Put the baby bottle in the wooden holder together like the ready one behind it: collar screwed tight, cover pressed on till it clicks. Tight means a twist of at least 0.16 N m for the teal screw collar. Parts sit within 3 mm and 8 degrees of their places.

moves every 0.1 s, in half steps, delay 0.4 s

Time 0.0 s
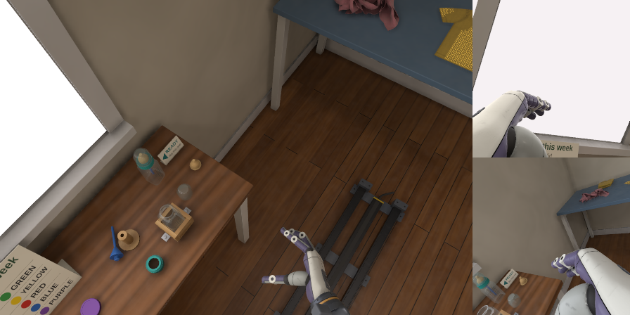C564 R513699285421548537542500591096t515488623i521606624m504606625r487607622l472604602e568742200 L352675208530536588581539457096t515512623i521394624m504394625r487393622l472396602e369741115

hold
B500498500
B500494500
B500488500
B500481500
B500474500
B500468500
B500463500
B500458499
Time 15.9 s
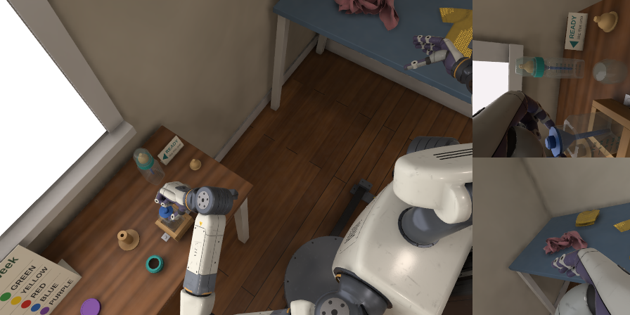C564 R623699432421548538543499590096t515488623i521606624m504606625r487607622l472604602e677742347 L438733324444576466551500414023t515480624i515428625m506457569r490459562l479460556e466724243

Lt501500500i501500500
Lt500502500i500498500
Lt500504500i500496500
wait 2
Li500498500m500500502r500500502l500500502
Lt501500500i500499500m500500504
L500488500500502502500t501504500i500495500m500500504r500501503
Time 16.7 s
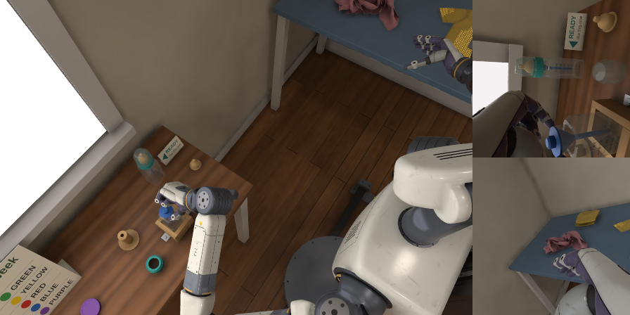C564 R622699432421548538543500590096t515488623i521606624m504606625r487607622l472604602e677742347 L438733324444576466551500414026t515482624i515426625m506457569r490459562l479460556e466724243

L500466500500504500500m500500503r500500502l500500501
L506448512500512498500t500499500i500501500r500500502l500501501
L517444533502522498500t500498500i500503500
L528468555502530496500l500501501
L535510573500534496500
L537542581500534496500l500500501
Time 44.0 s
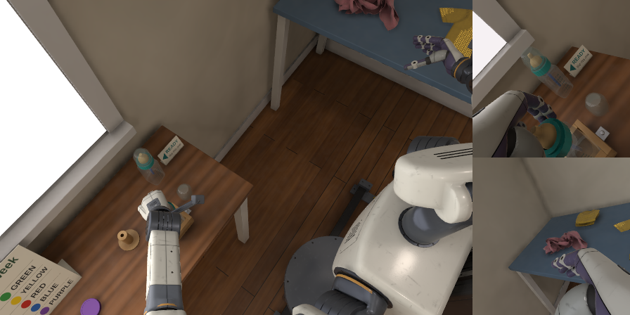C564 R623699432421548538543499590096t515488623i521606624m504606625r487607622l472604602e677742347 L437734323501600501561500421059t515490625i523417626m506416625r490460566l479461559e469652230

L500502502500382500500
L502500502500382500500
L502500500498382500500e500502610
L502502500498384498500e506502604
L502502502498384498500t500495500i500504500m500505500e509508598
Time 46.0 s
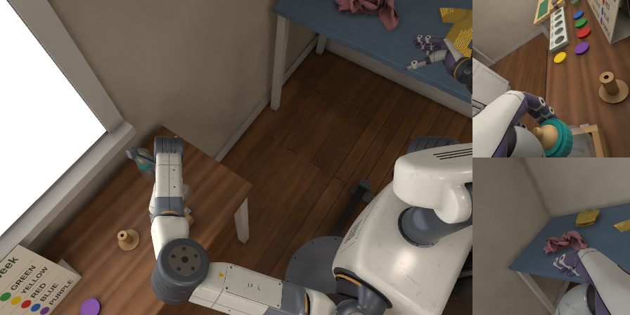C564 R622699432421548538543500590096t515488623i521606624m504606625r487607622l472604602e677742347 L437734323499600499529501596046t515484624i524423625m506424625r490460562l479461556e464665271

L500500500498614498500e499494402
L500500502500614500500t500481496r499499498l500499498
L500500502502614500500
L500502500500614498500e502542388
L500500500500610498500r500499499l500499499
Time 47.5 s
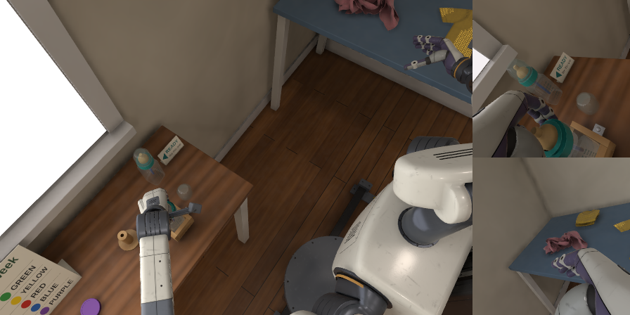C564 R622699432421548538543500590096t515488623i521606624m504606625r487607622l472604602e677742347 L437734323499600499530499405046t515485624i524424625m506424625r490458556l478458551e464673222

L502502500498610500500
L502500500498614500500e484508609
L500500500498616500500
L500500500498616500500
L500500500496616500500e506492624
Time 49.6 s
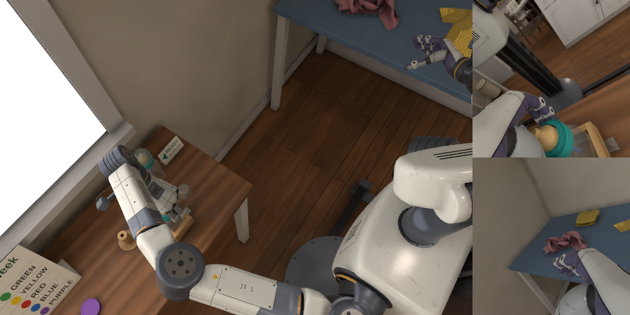C564 R622699432421548538543500590096t515488623i521606624m504606625r487607622l472604602e677742347 L437735323499600499412500548048t515487624i524423625m506424625r490458556l478458551e462679273

Lt500499500r500501504l500501503
L498500500502484500500r500500503l500499504
L498500500502456500500r500500502l501501504e495496474
L498500500502426500500r500500502l501501504
L498500498502402500500r500500502
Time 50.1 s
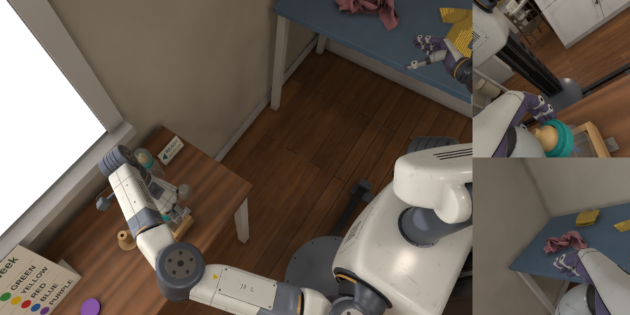C564 R622699432421548538543500590096t515488623i521606624m504606625r487607622l472604602e677742347 L437735323499600499412500548060t515491624i524417625m506417625r490460560l478460554e462679273

L498500498502390500500r500500502e486498398
L498500498502384500500r500500502
L500498500502382500500e500486378
L502498500502382500500
L502498500502382500500e516478385
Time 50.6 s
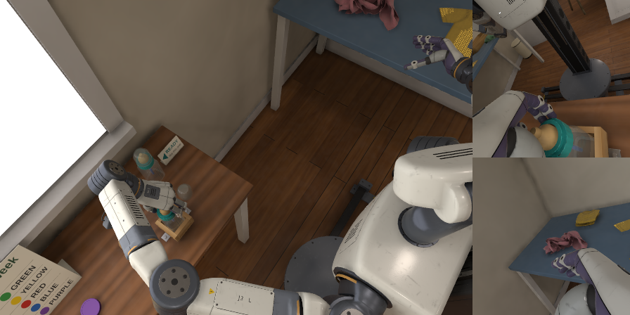C564 R622699432421548538543500590096t515488623i521606624m504606625r487607622l472604602e677742347 L437735323499600499400499497059t515490624i524417625m506417625r490460564l479461559e460679265

L502500500502382500500
L502500500502390500500e525462419
L502498500504402500500
L500498502504412502500
L500500502502420502500e522438489
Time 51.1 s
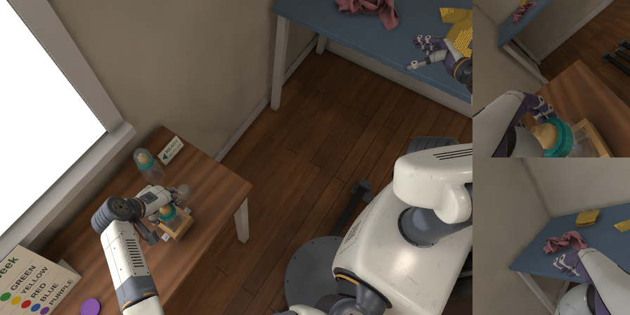C564 R622699432421548538543499590096t515488623i521606624m504606625r487607622l472604602e677742348 L437735323500600498449498414059t515490624i524417625m506417625r490460566l479461560e460676237

L502498500500428500500
L502498500500432500500e516444513
L502500500500432500500e506476510
L500502500500426500500e494506510
L498500500500422500500e486526512
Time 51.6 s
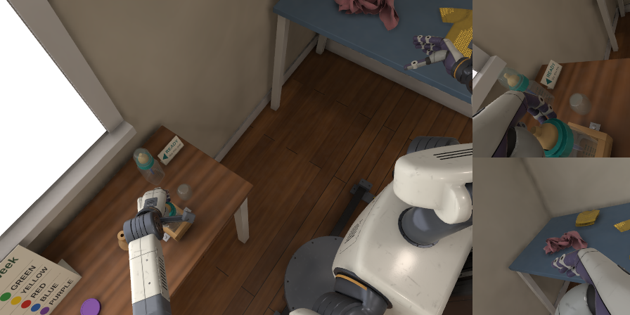C564 R622699432421548538543499590096t515488623i521606624m504606625r487607622l472604602e677742347 L437735323500600499525499403059t515490624i524417625m506417625r490460566l479461560e466665225

L498500502500414500500e479536527
L498500502500402500500
L498500502500390500500
L500500502500384502500e492478604
L500500502498380500500
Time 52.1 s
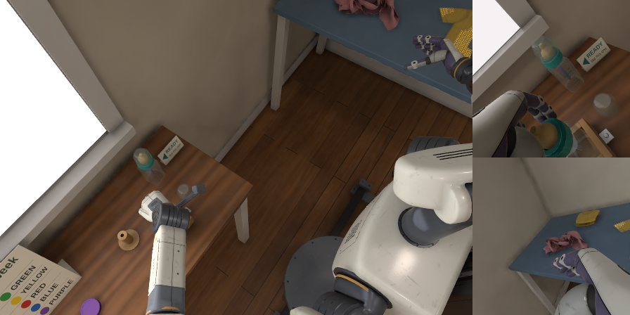C564 R622699432421548538543499590096t515488623i521606624m504606625r487607622l472604602e677742347 L437735323501600499577499436059t515490624i524417625m506417625r490460566l479461560e466660228

L500500500498382500500e500490612
L502502500498382498500
L502500500498382500500e505510598
L502502500498382498500t500494500i500505500m500505500e509512592
L502500502498382498500
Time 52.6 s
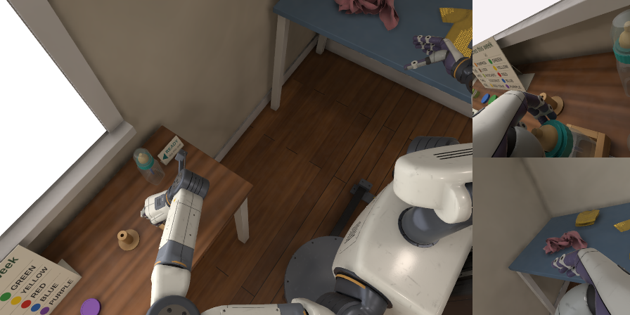C564 R623699432421548538543500590096t515488623i521606624m504606625r487607622l472604602e677742347 L437735323501600501597499525059t515490624i524417625m506417625r490460566l479461560e463660247

L502500502500400498500i500505500m500505500
L502502500500442498500t500496500i500505500m500505500
L500500500500480500500t501501500i500505500m501500500
Lt501498500i499501500m500501500
L500500500500500500500t502489499i499503500m500504499r500499498l500499498
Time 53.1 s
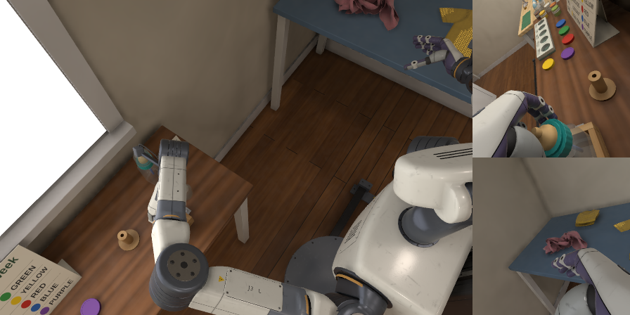C564 R623699432421548538543500590096t515488623i521606624m504606625r487607622l472604602e677742347 L437735323500600501532499595050t514486624i524421625m506421625r490460566l479461560e464663269

Lt502481498i499506499m500508498r500500497l501500497
Lt502481497i499509499m500509498r500500497l501500497
L500500500500502500500t501481496i499511498m500511497r500500497l501499497
L500500500500524500500r500500497l501500497e502486492
L502500500500552500500r500500497l500500498
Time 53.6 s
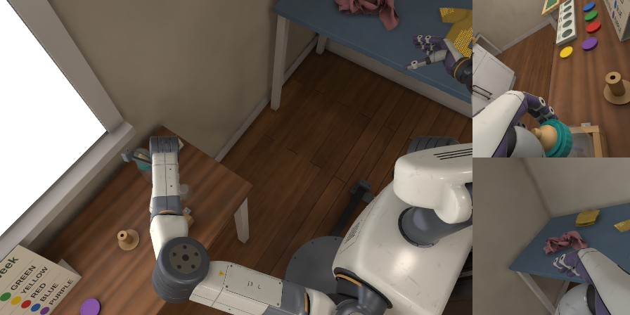C564 R623699432421548538543500590096t515488623i521606624m504606625r487607622l472604602e677742347 L437735323500600501516499599047t515484624i524423626m506422626r490460564l479461558e464665273

L502500500500582500500r500500497l500500498
L502500500500602502500e498472440
L502500500500614502500r500499498l500499498
L502500500500618502500e499478412
L500500500500618500500
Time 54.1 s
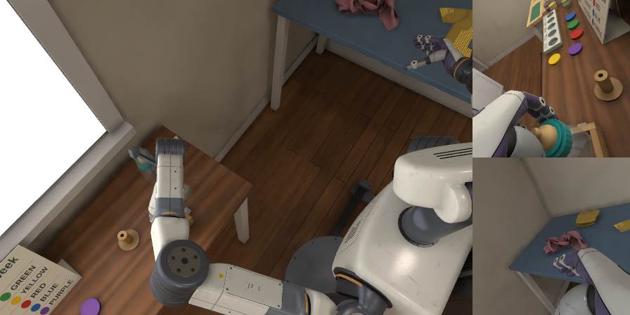C564 R622699432421548538543500590096t515488623i521606624m504606625r487607622l472604602e676742347 L437735323500600501538499593046t515484624i524424625m506423625r490460560l479461554e465663271

L502500498500616500500r499499499l500499499e494520386
L500500498500618500500
L500500498500616502500
L500500498502612502500m500510498r500499499l500499499
L500500500502604500500e513526417
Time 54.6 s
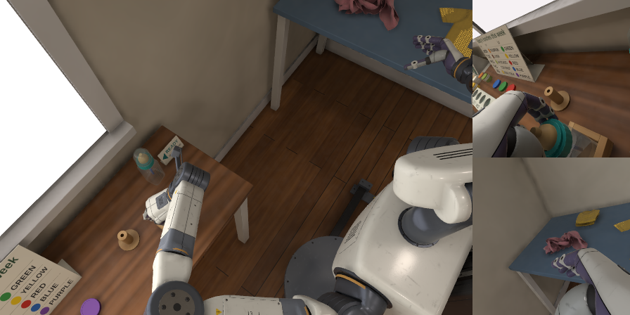C564 R623699432421548538543500590096t515488623i521606624m504606625r487607622l472604602e677742348 L437735323500600500598500520046t515484624i524424625m506423625r490459557l479460552e464658252

L498502500502594500500
L498502500502584500500
L498500500502578500500
L498500500502576500500e496540486
L496500500500578500500e490558494
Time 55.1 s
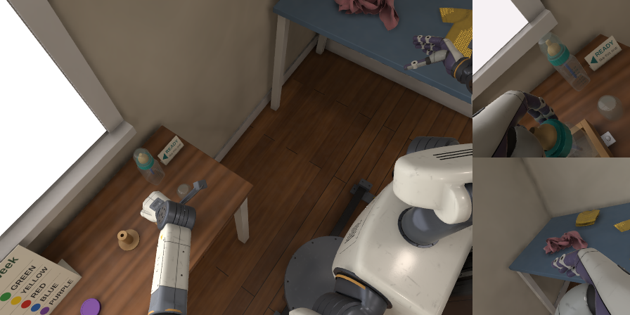C564 R622699432421548538543499590096t515488623i521606624m504606625r487607622l472604602e677742347 L438735323500600500573500432046t515484624i524424625m506423625r490458556l478458551e464666227

L498500500500580500500e486568506
L498500498500584500500e485564521
L498500500500592502500
L498500500500604502500
L500502502500612500500
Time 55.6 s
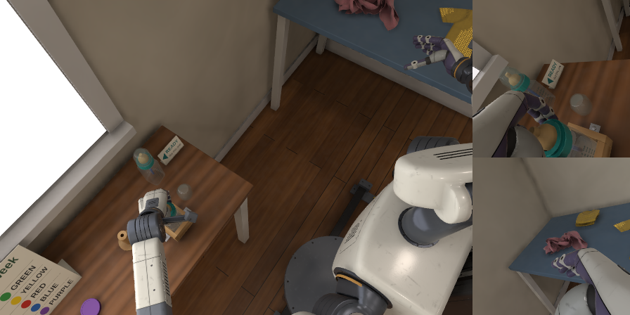C564 R622699432421548538543499590096t515488623i521606624m504606625r487607622l472604602e677742347 L437735323500600500515500401046t515484624i524424625m506423625r490458556l478458551e464675221

L500502500500610500500
L500500500500592500500e489504588
L500500500500570500500
L500500500498558502500t499481497r500499500
L500500500498554502500
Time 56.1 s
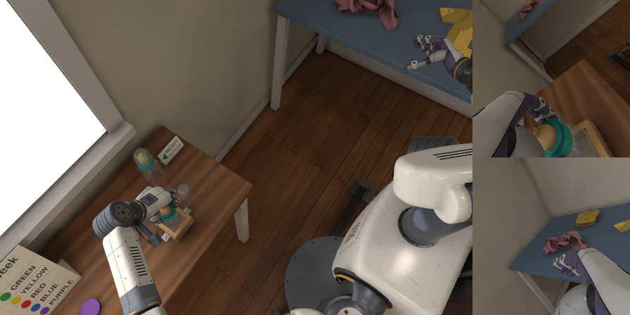C564 R622699432421548538543499590096t515488623i521606624m504606625r487607622l472604602e677742347 L437735323500600501436500423046t515484624i524424625m506423625r490458556l478458551e460686234

L500500500498552502500t496480497
L500500500498550500500e502494556
L500500500498538500500
L500500500500500500500t494481496
hold
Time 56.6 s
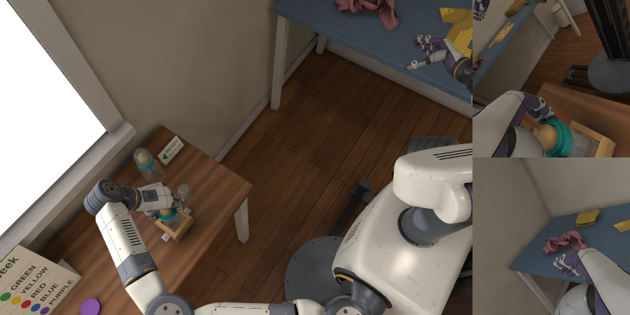C564 R622699432421548538543500590096t515488623i521606624m504606625r487607622l472604602e677742348 L437735323500600501405500469046t518484624i524423625m506423625r490457556l478458551e458687251

hold
hold
hold
L500500502500504500500
L500500502500522500500
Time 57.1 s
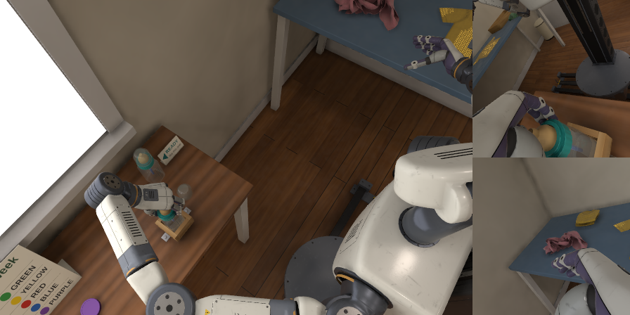C564 R623698432421548538543499590096t515488623i521606624m504606625r487607622l472604602e676742347 L437735323499600501402500481046t514484624i524424625m506423625r490457556l478458551e458687256

L500500502500542500500
L500500502500554500500
L500500502500556500500
L500500500500494500500t490481496
Lt487481496m501508498
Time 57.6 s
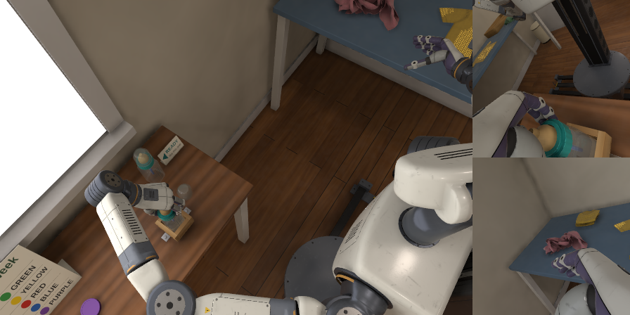C564 R622698432421548538543499590096t515488623i521606624m504606625r487607622l472604602e676742347 L437735323500600501401500490046t516484624i524424625m506423625r490457556l478458551e458687258

hold
hold
hold
L500500502500500500500
hold
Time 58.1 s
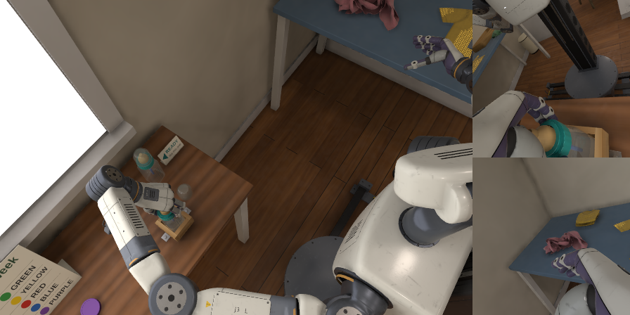C564 R622698432421548538543499590096t515488623i521606624m504606625r487607622l472604602e676742347 L437735323500600502400500500045t516483624i524423625m506423625r490457556l478458551e459688261

hold
Lt491481496m501510498
Lt494484497i500509499m501509498
Lt496492499i500504500m500504499
Lt500501500i500499500m499500500
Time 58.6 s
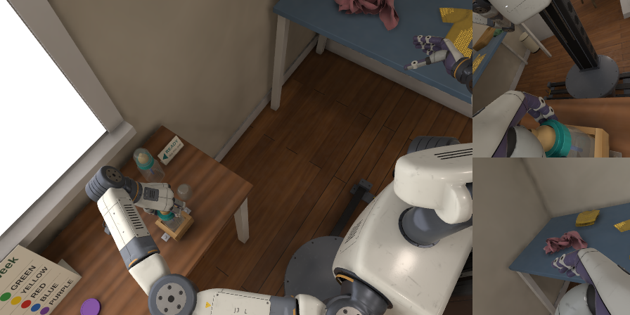C564 R623698432421548538543499590096t515488623i521606624m504606625r487607622l472604602e676742347 L437735323500600501400500499045t516483624i524423625m506422626r490457556l478458551e459688261

Lt500502500i499497500m500497500
Lt499504500i500495500m500495500
Lt498506500i500494500m500494500r500502502l500501501
Lt498505500i500496500m500497500r500501504l501502505
Lt499502500i500499500r500503505l500502504
Lt500502500i500498500m500498500r500501506l501502506
L500482500500498502500t500504500i500496500m500496500
L502454500502494502500t500502500i500498500m500498500r500499503l501501504
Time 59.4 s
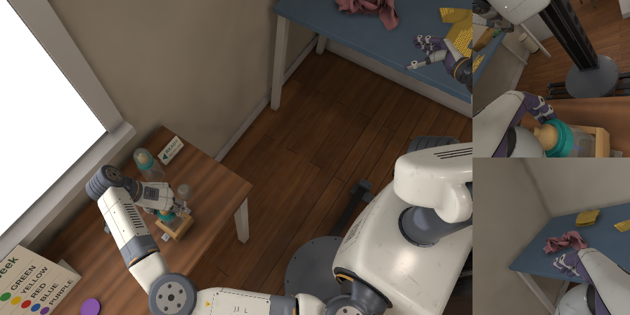C564 R622699432421548538543500590096t515488623i521606624m504606625r487607622l472604602e676742347 L437735323500600502400500499057t516489625i524417626m506416626r490458557l478458551e459688261

L504426504504484506500t500502500i500498500m500498500r500500502
L508414510506474508500r500500502l500500501
L513426518508466510500e501462462
L515448523510462512500e500474456
L517470527510462512500e501484458
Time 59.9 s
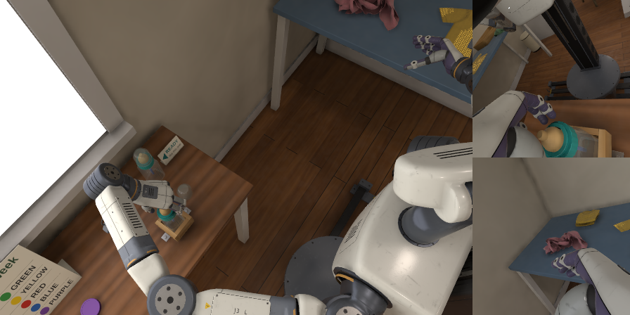C564 R622699432421548538543500590096t515488623i521606624m504606625r487607622l472604602e676742347 L437729323499600502400499497064t515493625i524414626m506413626r490459564l479461559e459686260

L519484529510462512500
L521496531510460512500
L523502533510460512500
L523506535510460512500
L521508535512462512500
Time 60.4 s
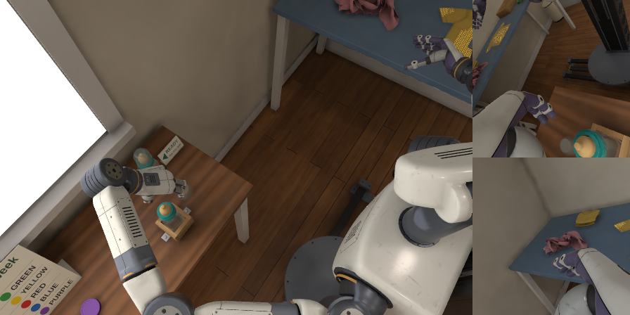C564 R623699432421548538543499590096t515488623i521606624m504606625r487607622l472604602e676742347 L440715329487599508406491467066t515494625i524413626m506413626r490460566l479461559e459679252

L521510535512462512500
L521510533510462512500e503490480
L521512533510460512500
L521512533510460514500
L521518533510462512500
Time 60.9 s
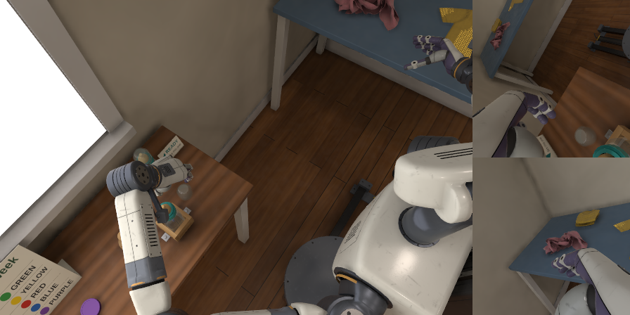C564 R622699432421548538543500590096t515488623i521606624m504606625r487607622l472604602e676742347 L445716337474596510424486437066t515494625i524413626m506413626r490460566l479461559e459679244

L519522531510462512500
L517528529510462512500
L517534527510460514500
L513544524510460512500
L509552520510460512500e497506522
